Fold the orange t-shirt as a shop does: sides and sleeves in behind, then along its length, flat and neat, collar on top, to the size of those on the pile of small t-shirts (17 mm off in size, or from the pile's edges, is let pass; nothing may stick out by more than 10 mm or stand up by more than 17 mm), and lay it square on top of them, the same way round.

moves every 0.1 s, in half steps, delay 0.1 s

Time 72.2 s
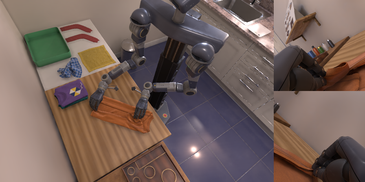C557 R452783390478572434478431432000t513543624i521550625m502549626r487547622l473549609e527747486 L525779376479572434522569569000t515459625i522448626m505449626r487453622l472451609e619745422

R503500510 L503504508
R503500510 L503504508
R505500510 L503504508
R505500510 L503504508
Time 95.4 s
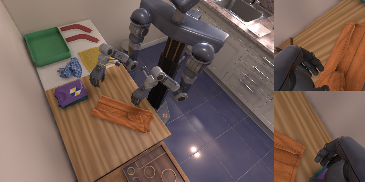C557 R460740418500600500452500412031t515524624i521569625m504570625r487570622l473572609e511746473 L522743392500600500581500559029t515475624i521431626m504431625r487430621l472428609e599747408

B496512464
B495515454
B494518445
B493520438
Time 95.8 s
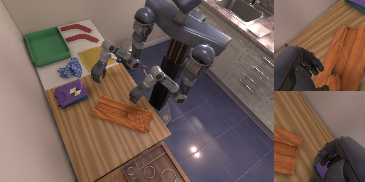C557 R461740428500600500443500418031t515524624i521569625m504570625r487570622l473572609e517746477 L520743396500600500586500551029t515475624i521431626m504431625r487430621l472428609e598747405

B493522433
B493523429
B493524425
B492525423
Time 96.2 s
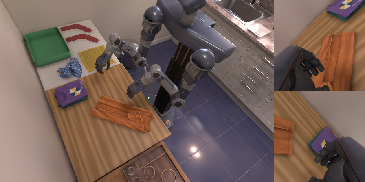C557 R466740451500600500425500433031t515524624i521569625m504570625r487570622l473572609e534746486 L516743406500600500596500529029t515475624i521431626m504431625r487430621l472428609e593747395

B492525424
B493524426
B493523429
B493522434
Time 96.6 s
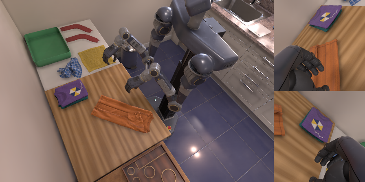C557 R477740472500600500412500453031t515524624i521569625m504570625r487570622l473572609e551746490 L515743416500600500600500506029t515475624i521431626m504431625r487430621l472428609e587747387

B494520441
B495517448
B495514457
B496511466
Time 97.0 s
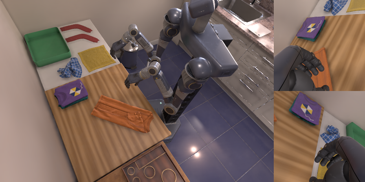C557 R487740484500600500405500467031t515524624i521569625m504570625r487570622l473572609e560746490 L515743422500600500599500490029t515475624i521431626m504431625r487430621l472428609e583747384

B497507476
B499504487
hold
hold
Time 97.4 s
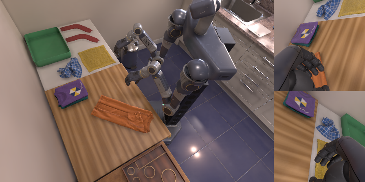C557 R492740489500600500403500475031t515524624i521569625m504570625r487570622l473572609e566746490 L516743426500600500598500482029t515475624i521431626m504431625r487430621l472428609e580747382

hold
hold
hold
R499502480t500498500i500502500m500502500r500502500l500502500 L490502488502504501500t500503500i500498500m500498500r500498500l500498500
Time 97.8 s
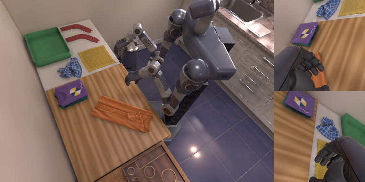C557 R492740489500600500403500475031t515524624i521569625m504570625r487570622l473572609e566746490 L515743426500600500598500482029t515475624i521431626m504431625r487430621l472428609e580747382

R491508460498502499500 L475506476502506501500
R488512448i500502500 L466510466503508499500
R488514442498502499500 L461512462503510499500
R488514436496502500500 L457512460503510499500
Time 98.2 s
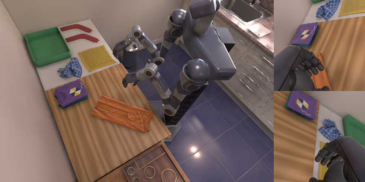C557 R489742481501600499403501476034t514522624i521571625m504571625r487572622l473574609e567746489 L509745420501600502597500477034t515478624i521429626m504429625r487428621l472427609e581747382

R486514430496502500500 L454512459504512500500
R485516426496502500500 L451514454504512501500
R483516421496502500500 L448514450504512501500
R482516418496502500500 L444514449504514500500
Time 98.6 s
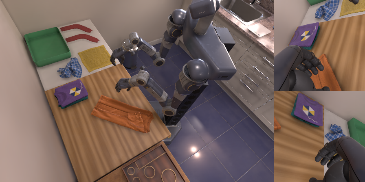C557 R486746467501600496403500477035t514522624i521571625m504572625r487572622l473574609e566746488 L500747412502600504595500469034t515478624i521429626m504429625r487428621l472427609e578746381

R482518418496502500500 L444516449503514499500
R482518418496502499500 L444516449503512499500
R484518419494502498500 L444514449504512500500
R484518419494502500500 L446514450504514500500
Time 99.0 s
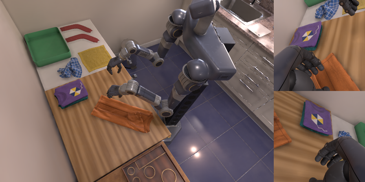C557 R482750448502600493402501479035t514522624i521571625m504572625r487572622l473574609e562745485 L487751401503600507591500459034t515478624i521429626m504429625r487428621l472427609e570745378

R483518421496502500500 L447514452503514499500
R483516425496502500500 L449514455503512499500
R486514430496502500500 L452512456503510499500
R487512437496502500500 L457512462503510499500
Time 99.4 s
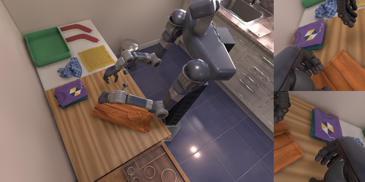C557 R477754430503599490402501480035t514522624i521571625m504572625r487572622l473574609e556743481 L474755390506599510587500450034t515478624i521429626m504429625r487428621l472427609e560741373

R488512442 L461510466503510499500
R491512450497502501500 L466508470503508499500
R492508459 L473506475502506501500
R495502479497500501500 L486504486
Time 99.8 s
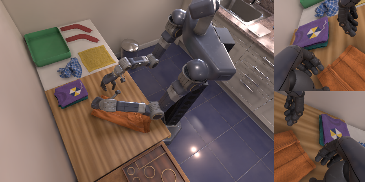C557 R474758415503599488402500482035t514522624i521571625m504572625r487572622l473574609e550740475 L464758381508599512582500443034t515478624i521429626m504429625r487428621l472427609e550735367

R501500496 L499500497500502500500
hold
R503498503
L501498503
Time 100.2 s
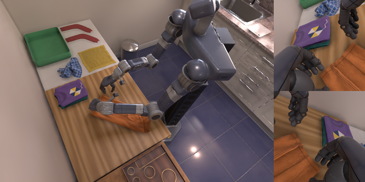C557 R473758413502599487402500482035t514522624i521571625m504572625r487572622l473574609e550740475 L463758380508599512581500442034t515478624i521429626m504429625r487428621l472427609e549735367

hold
hold
hold
R502498505
hold
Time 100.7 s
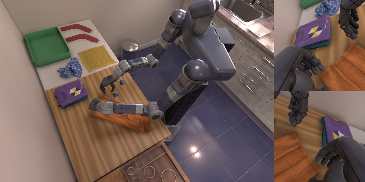C557 R473758413502599487402500482035t514522624i521571625m504572625r487572622l473574609e550740475 L463758380508599512581500442034t515478624i521429626m504429625r487428621l472427609e549734367

hold
R502500501
R497502501 L499502504
R490508503499500497500 L492508505498500499500
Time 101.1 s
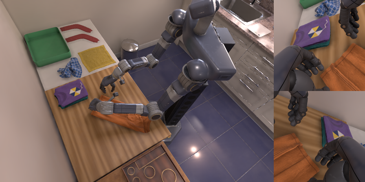C557 R473758414502599487402500482035t514522624i521571625m504572625r487572622l473574609e550740475 L463758380508599512581500442034t515478624i521429626m504429625r487428621l472427609e549734367

R483512504 L484512509499500497500
R480514503499500497500 L481516512500500496500
R477518504498500495500 L481518512
R476522506 L479520509499500497500
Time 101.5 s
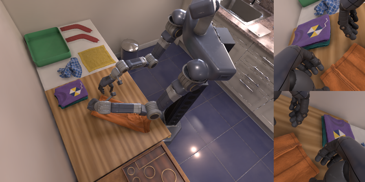C557 R469761414505599486402502482035t514522624i521571625m504572625r487572622l473574609e548738475 L459761382511599511581498442034t515478624i521429626m504429625r487428621l472427609e545732367

R476524506499500497500 L481524512500500496500
R477524504499500497500 L481524512500500496500
R479528505500500496500 L481526510499500497500
R481530504500500496500 L481528510499500497500
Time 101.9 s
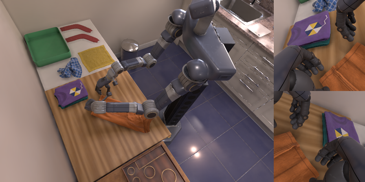C557 R463767415508599485402505482035t514522624i521571625m504572625r487572622l473574609e545737474 L454767384514598511581495442034t515478624i521429626m504429625r487428621l472427609e541729368

R483528504499502497500 L484532509497498497500
R488530504499502497500 L487530506
R490532505499500497500 L492530505499500497500
R492532503499500497500 L493530506499500497500
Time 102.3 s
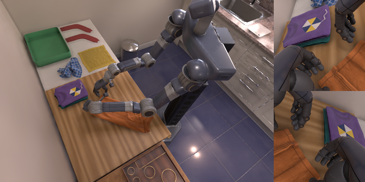C557 R460774416511598485402508482035t514522624i521571625m504572625r487572622l473574609e543736474 L450774385517598510581492442034t515478624i521429626m504429625r487428621l472427609e538727369

R494530504501500496500 L494530504498500499500
R497530503 L494530504498500499500
R497530503501500498500 L497528503498500499500
R499530502 L499528502498500499500
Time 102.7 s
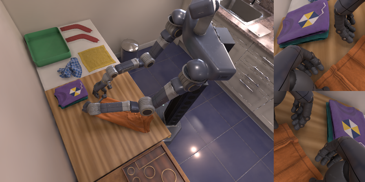C557 R458782416514598485402511482035t514522624i521571625m504572625r487572622l473574609e542735473 L448782386518598509581490442034t515478624i521429626m504429625r487428621l472427609e535725370

R499524502 L499526502499500497500
R502520501500500500500 L501520503
R501514503501500498500 L501512503
R504510501 L504508501498500499500
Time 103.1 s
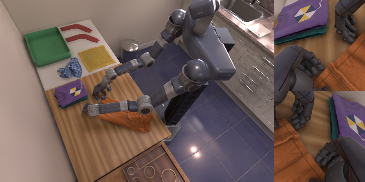C557 R458786416514598485402511482034t514522624i521571625m504571624r487571621l473574609e542735473 L448786386520598508581488443034t515478624i521429626m504430625r487428621l472427609e534723371

Rm500501501 Lm500498501
hold
R506508502499500497500m500502502 Lm500497501r500499501
R506508502r500502501 Lm500496502
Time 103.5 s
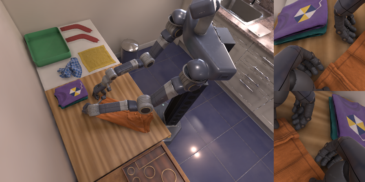C557 R457786416514598486402511482034t515522624i521571625m504570624r488571621l473574609e541735473 L448787386519598507581488443033t515478624i521429626m504431624r487429621l472427609e533723371

hold
Rt500505500i500496500m500497501r500496500l500496500 Lt500495500i500507499m500502501r500504501l500505500
R506508502m500496501r500495500 Lm500503501
R506506502i500496500l500496500 L504506500t500495500i500506500m500504501r500505500l500505500
R506506502t500504500i500496500m500496500r500495500l500495500 L507506498t500496500i500504500m500504500r500506500l500505500
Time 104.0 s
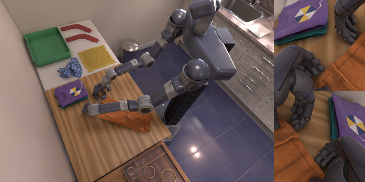C557 R457786416514598485402511482027t515526624i521568625m504567625r488567621l472570609e541735473 L447787387519598507581489443026t515474624i521435625m504433625r488432622l472431609e533723371

Rt500504500i500496500m500496500r500495500l500495500 Lt500496500i500504500m500504500r500506500l500505500
Ri500496500l500494500 Lt500496500i500505500m500504501r500505500l500505500
Rt500504500i500495500m500497501r500496500l500494500 Lt500495500i500504500m500504501r500505500l500505500
Rt500504500i500495500m500497501r500496500l500494500 Lt500495500i500504500m500504501r500505500l500505500
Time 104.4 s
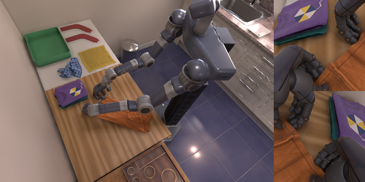C557 R457787416514598485402511482020t515529624i521564625m504563624r488562621l472565610e541735473 L447787386519598507581488442018t515471624i521439625m504438625r488438622l472436609e533723371

Rt500504500i500495500m500497501r500496500l500494500 Lt500495500i500505500m500504501r500505500l500505500
Rt500505500i500495500m500496501r500496500l500494500 Lt500495500i500505500m500504501r500505500l500505500
Rt500505500i500495500m500496501r500496500l500494500 Lt500494500i500505500m500504501r500505500l500505500
Rt500505500i500495500m500496501r500496500l500494500 Lt500494500i500506500m500504500r500505500l501505500
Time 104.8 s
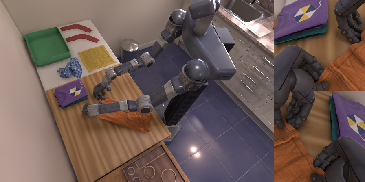C557 R457787416514598485402512482012t515532625i521558625m504559625r488558621l472558610e541735473 L448787386519598507581488443008t515467625i521444626m504443625r488444622l472442609e533723371

Rt500506500i500494500m499496501r500495500l500494500 Lt500493499i500506500m500505500r500505500l501505500
Rt500507499i500494499m499495500r500495500l501495500 Lt500492499i500506499m500505500r500506500l500505500
Rt500507499i500494499m500495500r500495500 Lt500492499i500506498m500505500l500505500
Rt500505499i500494498m500494499r500495500 Lt500495500m500505500
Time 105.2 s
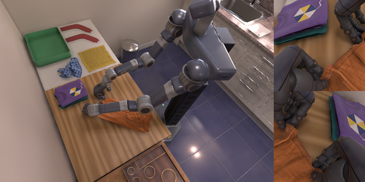C557 R457787416515598485402512482002t515536625i521552626m504553625r488551622l472550610e541735473 L448787386520598507581488443000t515463626i522449626m504448626r487451622l472449609e533723371

Rt499504499m500494500 Lt500490497i499506498m500502499
Rt500511497i499495498m500498499 Lt502476491i498513495m500506497
Rt501524491i498489496m501496497 Lt503464483i497518491m501509495
Rt503535484i498484493m501493495 Lt504461481i497520490m501510495
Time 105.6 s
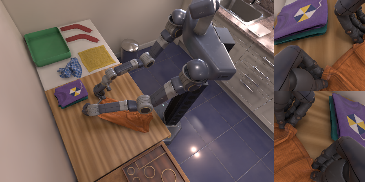C557 R457787416515598485402512482000t516535626i522551625m503549626r488548622l473549610e541735473 L448787386520598507581488443000t515463626i522450626m504450626r488453622l472451609e533723371

Rt504537482i498481491
hold
hold
hold
hold
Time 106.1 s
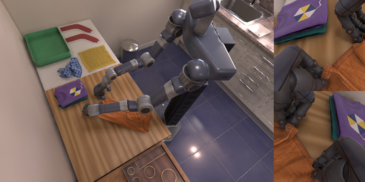C557 R458787416515598485402512482000t515538625i521551626m503550625r488547622l473549610e541735473 L448787386520598507581488443000t515462626i522449626m505451625r488453622l472451609e533723371

R506496500501500503500 L507494498501500503500
R509488499500500504500 L511488498
R511480498500500504500 L513480499503500503500
R513474499500500504500t503527488i498484493m501494497 L513472499502500505500t503470487i497518492m499507496
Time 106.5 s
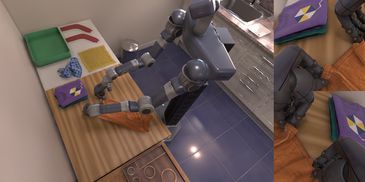C557 R459785416513598485402510482000t515539625i521552626m503550625r488547622l473549610e543736473 L449785386518598509581490442000t515462626i522449626m505451625r488453622l472451609e536726371

R515472499500500506500t502519493i499489496m501496498 L516472497502498505500t502478492i498514495m499504498
R516470497500500506500t501517494 L517470496502498505500t501480493i498513495
R514470497500500506500 L516470497502500505500
R511470498500500506500 L516470497502500505500
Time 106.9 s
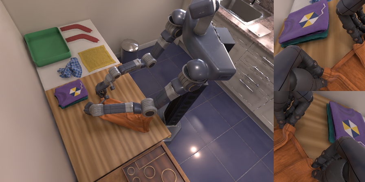C557 R461779415509599485402506482000t515539625i522552626m504550625r488547622l473549610e545737474 L452779385514598510582494443000t515461626i523449626m504451625r488453622l472451609e540729370

R513474499500502506500 L514472497502500505500i497512495
R513476499498502506500 L514474497502500505500
R513478499499500504500 L513478499502498505500
R511482500500500504500 L509482499503498503500
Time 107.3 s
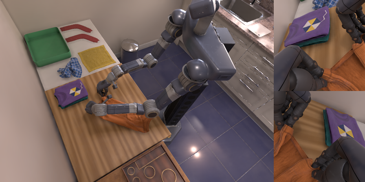C557 R463773415504599484401501483000t515539625i522552626m504550625r488547622l473549610e548739475 L454773384510599512582499443000t515462626i522449626m504451625r488453622l472451609e544732369

R504490500 L504490500
R502496501 L502496501
hold
hold
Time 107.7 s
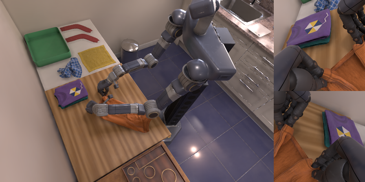C557 R464772414502599485401500483000t515539625i522552626m504550625r488547622l473549610e549739475 L455772384509599513583500444000t515462626i522449626m504451625r488453622l472451609e546733369

hold
hold
L501498503
hold
L501498503
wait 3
Le495500513
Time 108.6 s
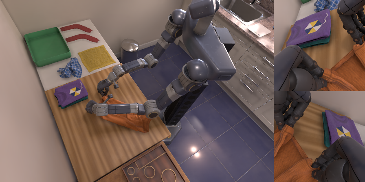C557 R464772414502599485401500483000t515539625i522552626m504550625r488547622l473549610e549739475 L455772384509599513583500444000t515462626i522449626m504451625r488453622l472451609e546733369

Le493502529
L503498503e492500533
Le491498531
Le491496531
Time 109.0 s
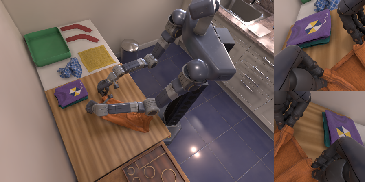C557 R464772414502599485401500483000t515539625i522552626m504550625r488547622l473549610e549739475 L455772384509599513583500444000t515462626i522449626m504451625r488453622l472451609e544733376

Le488496532
Le488494532
R504496500 L504496501e491494529
R510486497499500502500 L511486500499500502500e500500517
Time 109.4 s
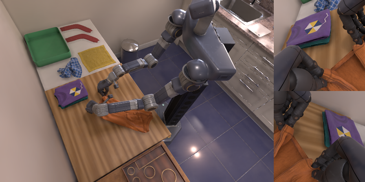C557 R464772414502599485401500483000t515539625i522552626m504550625r488547622l473549610e549739475 L455771384509599513583500444000t515462626i522449626m504451625r488453622l472451609e543733383

R519478496500500504500 L519476496500500504500
R523472496500500506500 L522472493502500505500
R524470494500502506500 L524470494504498506500
R526470495500502506500 L526470493504498506500
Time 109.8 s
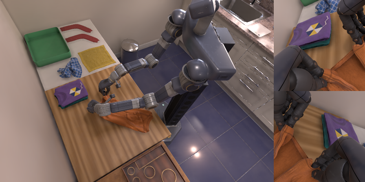C557 R468767413499599485401496483000t515539625i522552626m504550625r488547622l473549610e551740476 L458767383506599514583503444000t515462626i522449626m504451625r488453622l472451609e546735384

R528470494499500508500 L528468494502498507500
R530470494499502508500 L530468494503498508500
R531468492501502509500 L533470493504500506500
R533470491501502509500 L534470489504500506500
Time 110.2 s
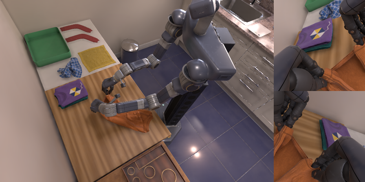C557 R473760412493598484402490485000t515539625i522552626m504551625r488547622l473549610e555742476 L464760382500599517583510445000t515462626i522449626m504451625r488453622l472451609e551738384

R536474490499502508500 L536472490503498508500
R538476489499502508500 L536476490505498508500
R540478491499502508500 L538480489505498508500
R542482490498502510500 L541482488505498508500
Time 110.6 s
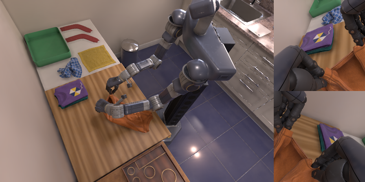C557 R481754409486598484402483487000t515539625i522552626m504551625r488547622l473549610e559743477 L472754379493598520583517447000t515462626i522449626m504451625r488453622l472451609e557741384

R543482488498502510500 L545482489506498507500
R545484487498502510500 L545484487505498508500
R547486488498502510500 L547486488505498508500
R549488489498502510500 L547488488505498508500
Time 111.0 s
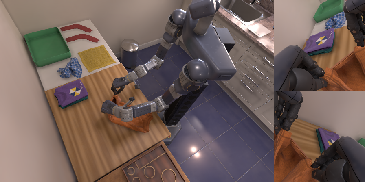C557 R490751406478596483404476488000t515539625i522552626m504551625r488547622l473549610e563745479 L481751376486596524583524449000t515462626i522449626m504451625r488453622l472451609e565744384

R549488489500502511500 L548488486505498508500
R550492487500502511500 L550492487505498508500
R548496486498502510500 L550496487507498509500
R548500486498502510500 L548500486507500509500
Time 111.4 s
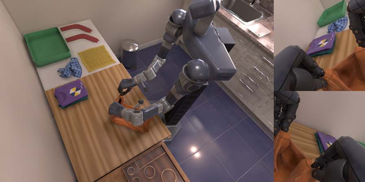C557 R501749403470594483406468490000t515539625i522552626m504551625r488547622l473549610e567746480 L491749373479594528582532452000t515462626i522449626m504451625r488453622l472451609e575746385

R549504489498502512500 L548504486505498508500
R549510489499502513500 L548510486505498510500
R548514486500502511500 L547514488505498510500
R547518488498502510500 L547516488505498508500
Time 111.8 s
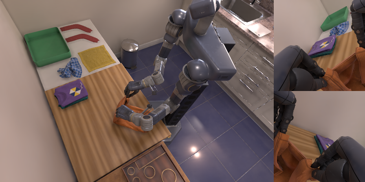C557 R510749400462591483409460492000t515539625i522552626m504551625r488547622l473549610e570746482 L500750370473591531580540454000t515462626i522449626m504451625r488453622l472451609e583747386

R545520489498502510500 L545520487505498508500
R543520488499502508500 L543520488505498508500
R540520490499502508500 L540520491504498506500
R537522493500502506500 L535522492502498505500
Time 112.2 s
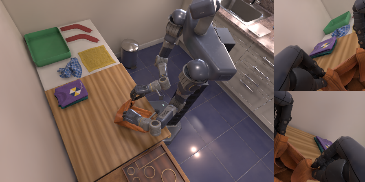C557 R519754397455588483412453494000t515539625i522552626m504551625r488547622l473549610e571746483 L510754367466587534578547458000t515462626i522449626m504451625r488453622l472451609e593747389

R533522493500502506500 L533522491502498505500
R531522492500502506500 L533522493502498505500
R529522492500504504500 L530524494502498505500
R528524494500502504500 L526524493503498503500
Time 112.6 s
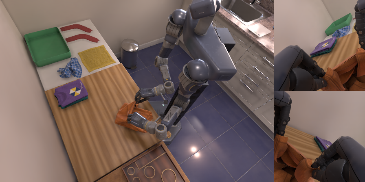C557 R527759395450585483415448496000t515539625i522552626m504551625r488547622l473549610e571746481 L518759364461585536576552461000t515462626i522449626m504451625r488453622l472451609e601745392

R526524495500502504500 L526524495503500503500
R523524496500502504500 L525524497503500503500e523494502
R524524494499502504500 L523524496501498503500
R523524496499502502500 L521522495500498504500
